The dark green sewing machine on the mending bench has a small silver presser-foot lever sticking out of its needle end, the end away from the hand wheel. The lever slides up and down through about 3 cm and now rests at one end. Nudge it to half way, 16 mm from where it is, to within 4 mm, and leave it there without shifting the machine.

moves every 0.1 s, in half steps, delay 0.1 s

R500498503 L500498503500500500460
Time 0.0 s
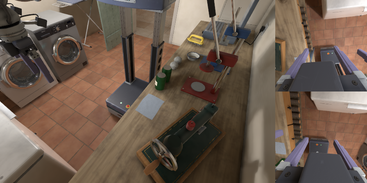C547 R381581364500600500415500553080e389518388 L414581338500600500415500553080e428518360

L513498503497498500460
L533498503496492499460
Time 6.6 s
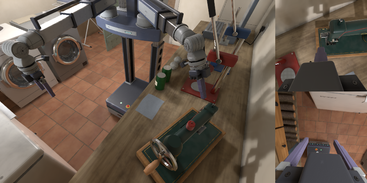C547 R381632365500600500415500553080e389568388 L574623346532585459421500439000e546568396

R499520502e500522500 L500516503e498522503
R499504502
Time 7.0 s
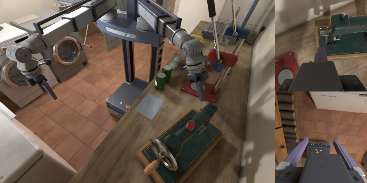C547 R381636364500600500415500553080e389573388 L574627346533585458421500439000e546573396

hold
L507498485
L516496467
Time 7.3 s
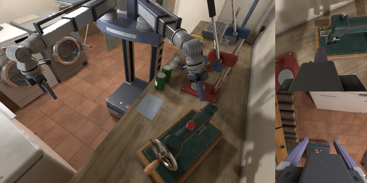C547 R381636364500600500415500553080e389573388 L574626346532585458421500439000e546573396

L525498451
L529498447
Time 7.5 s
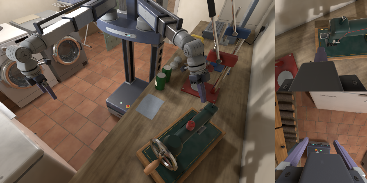C547 R381636365500600500415500553080e389573388 L576626343532585458421500439000e547573393

L527498455
L522498469502500501500
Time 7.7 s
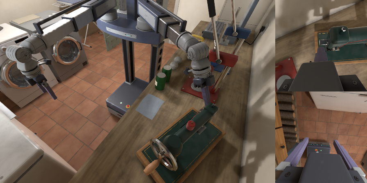C547 R381636364500600500415500553080e389573388 L579627337532585458421500439000e550573387

L514500483
L507502491503500502500
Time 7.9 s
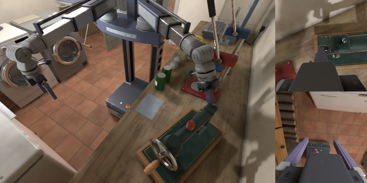C547 R381636364500600500415500553080e389573388 L581627333532585458421500439000e553573383

L502506497508500506500
L500512500511500509500
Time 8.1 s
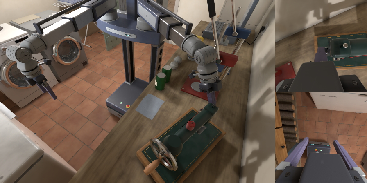C547 R381636364500600500415500553080e389573388 L582627332531586459421500439000e554573381

L500514500513500510500
L500514500514500511500
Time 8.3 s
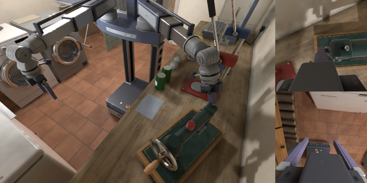C547 R381636364500600500415500553080e389573388 L582629332529588463421500439000e556573379

L499512502513500510500
L499510502511500509500
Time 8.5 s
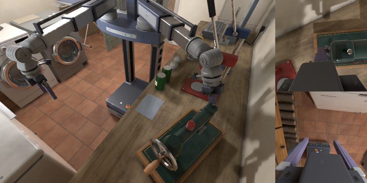C547 R381636364500600500415500553080e389573388 L582630332525591467421500439000e558573376

L499504502508500506500
hold
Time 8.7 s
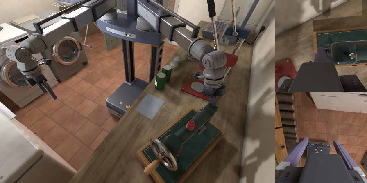C547 R381636364500600500415500553080e389573388 L582632332523593471421500439000e559573374

L500498503
hold
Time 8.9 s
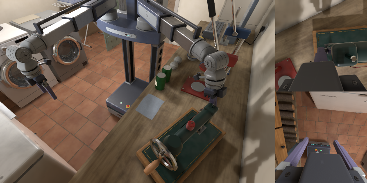C547 R381636364500600500415500553080e389573388 L582632332521594472421500439000e560573373

hold
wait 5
L498492503495500496500
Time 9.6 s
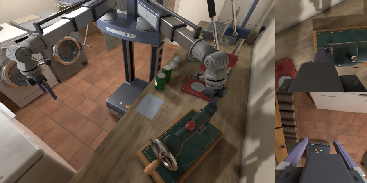C547 R381636364500600500415500553080e389573388 L583632332521594472421500439000e560573373

L493486509491500493500
L480484525487500490500
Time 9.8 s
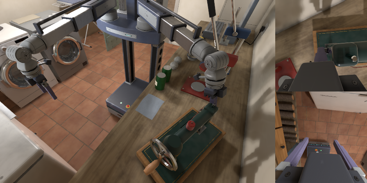C547 R381636364500600500415500553080e389573388 L583632332522593471421500439000e560573373

L466482540487500490540
L456484557489500491540
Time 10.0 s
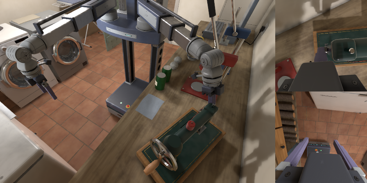C547 R381636364500600500415500553080e389573388 L581631334525591468421500439000e557573378

L450486565492500494540
L447488568494500495540
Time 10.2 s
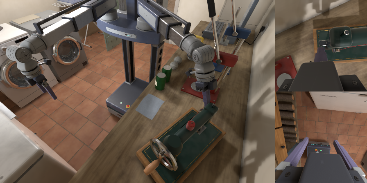C547 R381636364500600500415500553080e389573388 L577629339528589464421500439000e551573385

L448490566495500496540
L453494560497500498540
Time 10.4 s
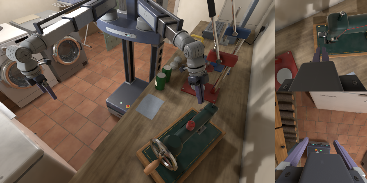C547 R381636364500600500415500553080e389573388 L571628346530588462421500439009e545573394

L459496552498500499540
L468496541500500500540
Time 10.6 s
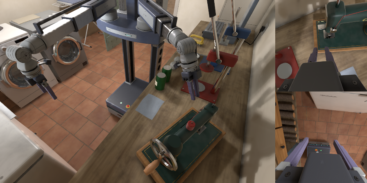C547 R381636365500600500415500553080e389573388 L567628352531587461421500439027e540573401

L477498530500500500540
L485498519500500500535
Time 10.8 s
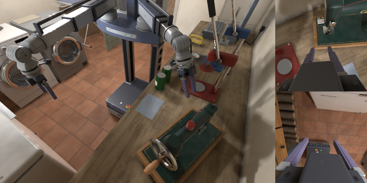C547 R381636365500600500415500553080e389573388 L563628357531586460421500439045e537573406

L491498511
L495498506
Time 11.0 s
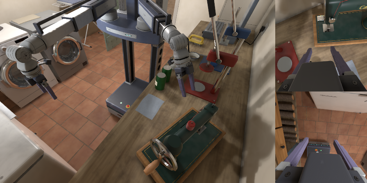C547 R381636365500600500415500553080e389573388 L562628359531586460421500439063e536573408

hold
hold
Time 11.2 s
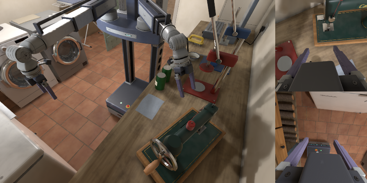C547 R381636364500600500415500553080e389573388 L561628359531586460421500439080e535573409

hold
hold
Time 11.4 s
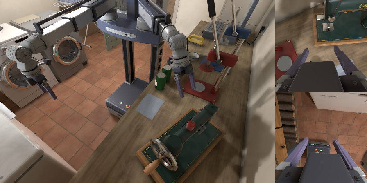C547 R381636364500600500415500553080e389573388 L561628359531586460421500439080e535573409

hold
hold
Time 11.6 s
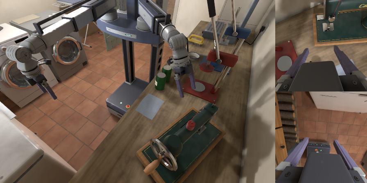C547 R381636364500600500415500553080e389573388 L561628359531587460421500439080e535573409

hold
hold
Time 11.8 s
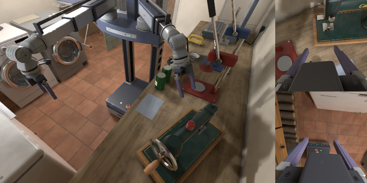C547 R381636364500600500415500553080e389573388 L561628359531587460421500439080e535573409

hold
hold
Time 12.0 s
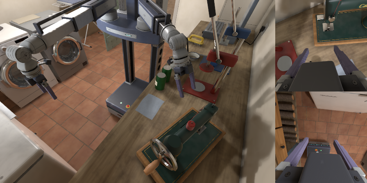C547 R381636364500600500415500553080e389573388 L561628359531587460421500439080e535573409

done
